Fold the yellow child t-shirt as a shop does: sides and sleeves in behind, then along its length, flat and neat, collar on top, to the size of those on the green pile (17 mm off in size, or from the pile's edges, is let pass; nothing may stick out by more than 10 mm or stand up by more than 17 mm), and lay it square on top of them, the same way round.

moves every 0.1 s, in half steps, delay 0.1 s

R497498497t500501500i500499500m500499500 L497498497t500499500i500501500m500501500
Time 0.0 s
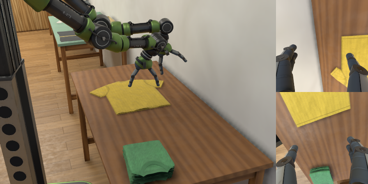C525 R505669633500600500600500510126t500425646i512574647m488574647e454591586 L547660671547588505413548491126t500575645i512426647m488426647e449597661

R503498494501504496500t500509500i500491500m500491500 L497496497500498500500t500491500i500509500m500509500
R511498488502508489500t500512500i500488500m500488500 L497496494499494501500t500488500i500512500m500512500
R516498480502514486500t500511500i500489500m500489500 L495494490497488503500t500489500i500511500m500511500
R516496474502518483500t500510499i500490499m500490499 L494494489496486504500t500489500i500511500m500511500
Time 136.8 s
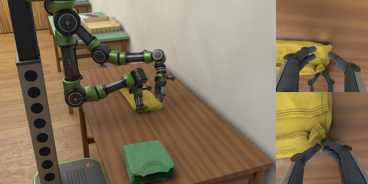C525 R496715649505600502528500404000t500491645i512508646m488507647e416672608 L528705661492600497528500404032t500525646i512476646m488476647e443649699

hold
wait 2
L499502499
L497506497501498499500
L496510496501496499500
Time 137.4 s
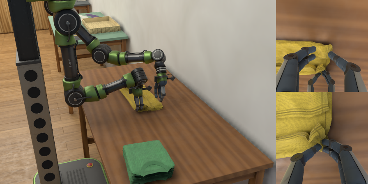C525 R496715649505600502528500404000t500491645i512508646m488507647e416672608 L528705661492600497528500404032t500525646i512476647m488476647e443649700

L494514495503496497500
L494516495500496497500
L494520495500496497500
L494522495
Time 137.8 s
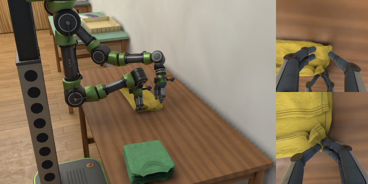C525 R496715649505600502528500404000t500491645i512508646m488507647e416672608 L527708660493600498530500405032t500525646i512476647m488476647e442650699

L494524495
L494524497
L496522499
L497520500
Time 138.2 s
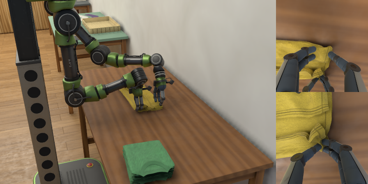C525 R496715649505600502528500404000t500491645i512508646m488507647e416672608 L527711660493600498531500405032t500525646i512476647m488476647e441651699

L497516500
L499514501
L500510500
hold
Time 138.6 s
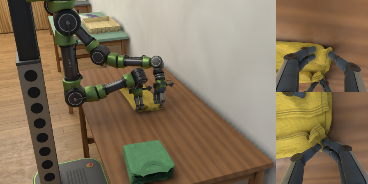C525 R496715649505600502528500404000t500491645i512508646m488507647e416672608 L527714659493600498531500405032t500525646i512476646m488476647e441651699

hold
hold
L496502504t500495500i500504500m500504500
L495502509t500494500i500505500
L495502511m500505500
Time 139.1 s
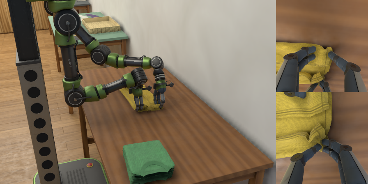C525 R496715649505600502528500404000t500491645i512508646m488507647e416672608 L527715659494600498531500405031t500524646i512477646m488476646e442650699

L495502511t500494499i500505500m500504500
L493502510t500494499i500504500m500504500
L495500509t500494500i500504501m500504501
L495500509t500495500i500504500
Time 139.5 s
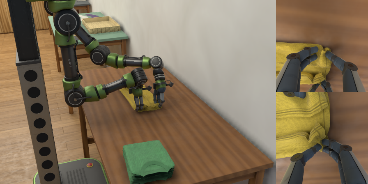C525 R496715649505600502528500404000t500491645i512508646m488507647e416672608 L526715661494600498531500405017t500517645i512483646m488482646e441651699

L495500509t500496500i500504500m500504500
L495502509t500495500i500505500m500505500
L495502509t500495500
Lt500495500i500504500m500504500
